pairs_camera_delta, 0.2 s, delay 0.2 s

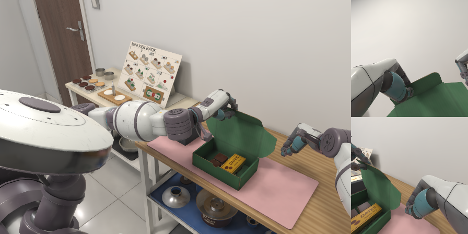R 387 116 940, -34 58 74, 37 -64 68, 0, tips 21 48 153, 25 65 155, 9 54 92. L 208 -20 987, 63 26 73, -40 92 2, 0, tips 22 -53 151, 24 -70 155, 9 -54 86. Base. Camera 750, -1 -85 -53

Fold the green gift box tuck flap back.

R: position x=+1 y=+0 z=+1 rotation rx=-0.1 ry=+0.0 rz=+0.0 thumb thumb_x=+0 thumb_y=+5 thumb_z=-1 index index_x=+1 index_y=-4 index_z=-2 middle middle_x=+0 middle_y=+0 middle_z=-5 | L: position x=+2 y=+24 z=+19 rotation rx=+12.4 ry=+5.4 rz=-9.8 grip=+1 thumb thumb_x=+0 thumb_y=-3 thumb_z=-1 index index_x=+2 index_y=+11 index_z=-3 middle middle_x=+0 middle_y=+0 middle_z=-5 | base forward=+0 left=+0 turn_left=+0.0
